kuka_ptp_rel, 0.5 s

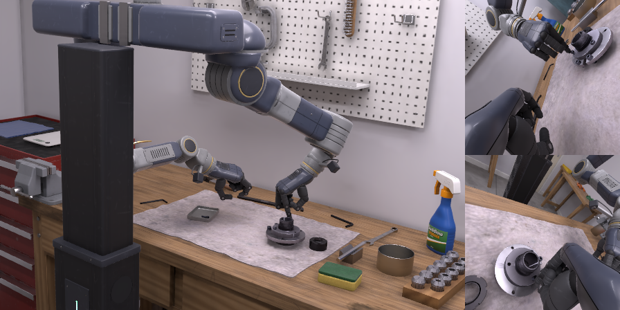R joints 17 63 -87 37 103 -90 -125, 489 -124 67, 0 0 -100, -78 63 0, 0, tips 21 44 80, 18 46 124, 6 44 74, -10 40 66, -22 39 60. L joints 56 -4 -63 93 29 -43 -62, 494 71 72, 42 1 -91, -61 74 -27, 8, tips 17 -30 106, 18 -64 108, 7 -43 74, -10 -40 66, -21 -39 60. Torso joints 788. Base. Camera -932 -956 677, 78 57 -26, 60 -80 4

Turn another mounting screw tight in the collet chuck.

R: PTP_REL {A1 22.37, A2 -7.62, A3 -1.95, A4 25.00, A5 -5.97, A6 22.94, A7 39.72}
L: PTP_REL {A1 -0.04, A2 0.15, A3 -0.08, A4 -0.30, A5 0.11, A6 0.25, A7 0.02}
L: GRIP(8.6)
SET_torso({t1 1.1})
